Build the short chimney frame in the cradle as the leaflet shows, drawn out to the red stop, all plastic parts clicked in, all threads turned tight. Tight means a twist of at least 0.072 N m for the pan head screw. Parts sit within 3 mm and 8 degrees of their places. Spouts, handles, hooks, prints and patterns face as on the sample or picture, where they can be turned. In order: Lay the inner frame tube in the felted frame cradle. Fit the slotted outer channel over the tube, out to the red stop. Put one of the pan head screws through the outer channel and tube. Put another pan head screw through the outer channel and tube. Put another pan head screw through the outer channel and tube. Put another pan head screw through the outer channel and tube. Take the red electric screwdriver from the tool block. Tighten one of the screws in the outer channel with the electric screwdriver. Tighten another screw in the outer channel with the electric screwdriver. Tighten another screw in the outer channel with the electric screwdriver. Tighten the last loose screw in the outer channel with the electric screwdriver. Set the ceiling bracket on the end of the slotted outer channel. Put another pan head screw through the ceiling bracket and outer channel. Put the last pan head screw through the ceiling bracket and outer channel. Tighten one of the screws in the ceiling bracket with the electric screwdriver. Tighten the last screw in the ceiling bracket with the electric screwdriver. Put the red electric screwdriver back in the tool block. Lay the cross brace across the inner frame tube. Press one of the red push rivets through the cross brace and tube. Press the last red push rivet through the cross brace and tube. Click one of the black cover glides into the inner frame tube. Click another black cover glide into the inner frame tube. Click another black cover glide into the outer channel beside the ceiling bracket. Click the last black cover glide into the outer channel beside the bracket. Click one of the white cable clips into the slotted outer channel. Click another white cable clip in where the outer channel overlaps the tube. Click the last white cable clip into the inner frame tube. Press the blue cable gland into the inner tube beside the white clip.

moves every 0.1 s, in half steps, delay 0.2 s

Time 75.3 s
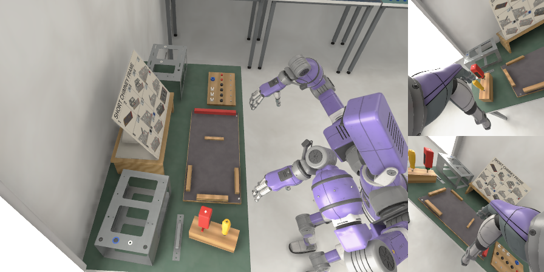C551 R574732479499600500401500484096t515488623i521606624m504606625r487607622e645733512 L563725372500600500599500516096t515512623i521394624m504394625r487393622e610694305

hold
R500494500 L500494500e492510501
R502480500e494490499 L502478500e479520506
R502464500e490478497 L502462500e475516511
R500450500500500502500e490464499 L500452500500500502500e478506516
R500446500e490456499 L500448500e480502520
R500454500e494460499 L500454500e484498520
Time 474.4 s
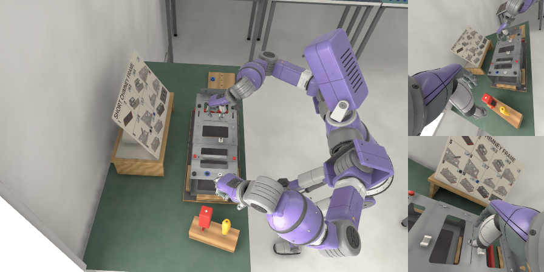C551 R519748483500600500406500533016t515525624i515569625m506543574r490540566e582717537 L525703354500600500564500423060t515491624i524416625m506416625r490460566e595699321

R499492611502494500500
R501486608500490500500
R505482604500484500500
R509478606500478500500e575486543
R509490606500476500500e570488535
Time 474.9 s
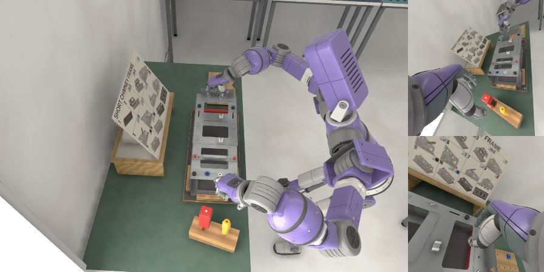C551 R519745512500600500404500526016t515525624i515569625m506543574r490540566e600716552 L525703354500600500564500423060t515491624i524416625m506416625r490460566e595699321

R507510604500476502500
R502536596500480502500
R498560583500488500500
R495578573502494500500
R494588563502496500500
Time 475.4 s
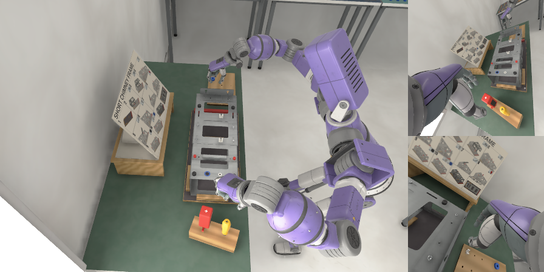C551 R520751539500600500400500508016t515525624i515569625m506543574r490540566e616716559 L525703354500600500564500423060t515491624i524416625m506416625r490460566e595699321

R495596553
R496598543
R497602534
R498600524500498502500e496520496
R499586514
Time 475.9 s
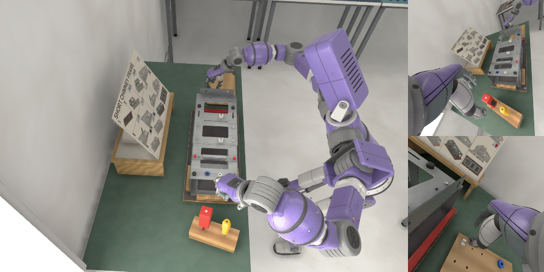C551 R519777553500600500400500506016t515525624i515569625m506543574r490540566e617722558 L525703354500600500564500423060t515491624i524416625m506416625r490460566e595699321

R499560506
R500536502
R500514502
R500504500
hold
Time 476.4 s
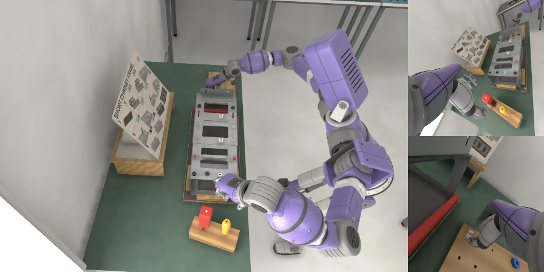C551 R519791555500600500400500505016t515525624i515569625m506543574r490540566e616726558 L525703354500600500564500423060t515491624i524416625m506416625r490460566e595699321

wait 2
R500514500500502498500
R500526500
R500528498500502500500
R500518500
R500510502
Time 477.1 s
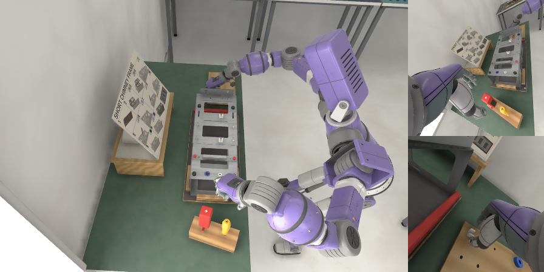C551 R519795555500600500400500506016t515525624i515569625m506543574r490540566e615727557 L525703354500600500564500423060t515491624i524416625m506416625r490460566e595699321

hold
hold
hold
Rt500503500i500496500
hold
Rt500503500i500495500
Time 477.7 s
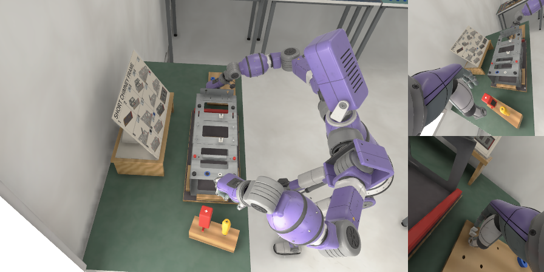C551 R519797555500600500400500506015t515525624i516568625m506543574r490540566e614728557 L525703354500600500564500423060t515491624i524416625m506416625r490460566e595699321

Rt500504500i500495500
Ri500495500
Rt500504500i500495500
Rt500504500
Ri500500499
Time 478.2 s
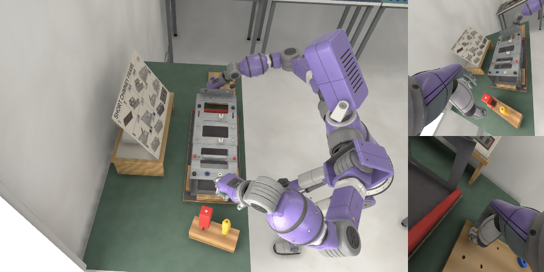C551 R519797555500600500400500506007t515530624i516562626m506543574r490540566e615728557 L525703354500600500564500423060t515491624i524416625m506416625r490460566e595699321

Rt500504499i501494498
Rt501508497i502488496m500500497r500500497
Rt501513496i502484495
Rt501513496m500500497r500500497
R502500498m500500497r500500497
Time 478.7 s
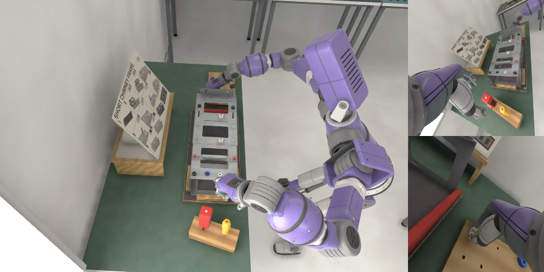C551 R519797555500600500400500506005t515532624i516560625m506544572r490540564e614728557 L525703354500600500564500423060t515491624i524416625m506416625r490460566e595699321

Rm500500497
Rm500500497r500500497
Rm500500497r500500497
hold
Rm500500497r500501497
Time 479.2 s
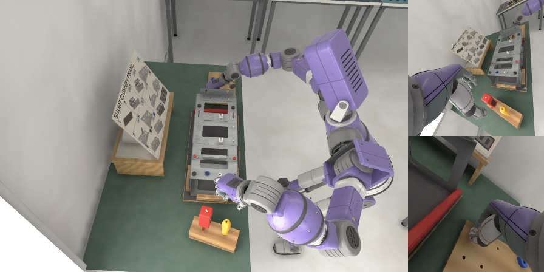C551 R519797555500600500400500506005t515532624i516560625m506544568r490541559e615728557 L525703354500600500564500423060t515491624i524416625m506416625r490460566e595699321

hold
Rm500500497
Rm500501498r500501499
R500496500
R500490500
R500484500
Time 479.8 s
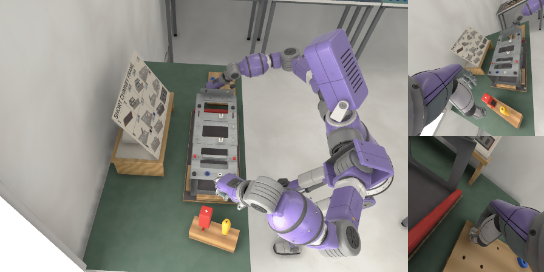C551 R519797555500600500400500506005t515532624i516560625m506544564r490542556e615728557 L525703354500600500564500423060t515491624i524416625m506416625r490460566e595699321

R500478500
R500464500
R500442498
R499422492
R499406490
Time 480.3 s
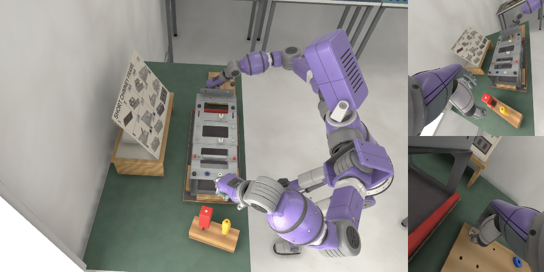C551 R519788555500600500400500506005t515532624i516559625m506545563r490542556e616725558 L525703354500600500564500423060t515491624i524416625m506416625r490460566e595699321

R498400484500502500500
R498396476e498470502
R497402466
R496404456500502498500
R494414444500504498500
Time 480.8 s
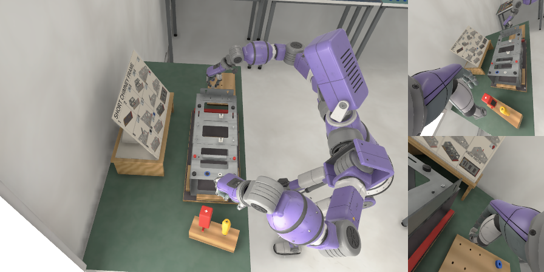C551 R518763550500600500400500507005t515532624i516559625m506545563r490542556e617718559 L525703354500600500564500423060t515491624i524416625m506416625r490460566e595698321

R493422432500506500500
R494434422
R495444412500504500500
R496460406e456484480
R500472400500502500500
